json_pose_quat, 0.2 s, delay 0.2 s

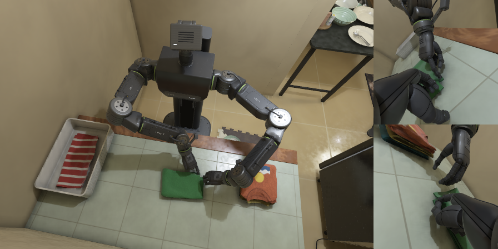R 455 114 872, 0 0 -100, 80 60 0, 0, tips 28 66 79, 24 92 102, 4 34 54, -9 31 50, -19 31 46. L 509 228 907, 1 1 -100, 3 100 1, 46, tips 13 -9 105, 18 -67 105, 4 -68 105, -11 -69 103, -23 -69 92. Base. Camera 760 122 1909, -46 -7 -89, -18 98 2
{"right": {"position": [0.455, 0.114, 0.872], "rotation": [0.001, 0.446, 0.895, 0.001], "gripper": 0.000, "thumb": [0.028, 0.066, 0.079], "index": [0.024, 0.092, 0.102], "middle": [0.004, 0.034, 0.054], "ring": [-0.009, 0.031, 0.050], "little": [-0.019, 0.031, 0.046]}, "left": {"position": [0.509, 0.228, 0.907], "rotation": [0.003, 0.013, 1.000, 0.007], "gripper": 0.046, "thumb": [0.013, -0.009, 0.105], "index": [0.018, -0.067, 0.105], "middle": [0.004, -0.068, 0.105], "ring": [-0.011, -0.069, 0.103], "little": [-0.023, -0.069, 0.092]}, "base": [0.000, 0.000, 0.000]}

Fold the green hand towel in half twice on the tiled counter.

{"right": {"position": [0.455, 0.114, 0.871], "rotation": [0.000, 0.446, 0.895, -0.001], "thumb": [0.027, 0.066, 0.079], "index": [0.023, 0.091, 0.103]}, "left": {"position": [0.513, 0.215, 0.915], "rotation": [0.001, -0.001, 0.998, -0.058], "gripper": 0.032, "thumb": [0.013, -0.016, 0.105], "index": [0.018, -0.060, 0.105], "middle": [0.003, -0.061, 0.105], "ring": [-0.011, -0.061, 0.103], "little": [-0.023, -0.063, 0.092]}}
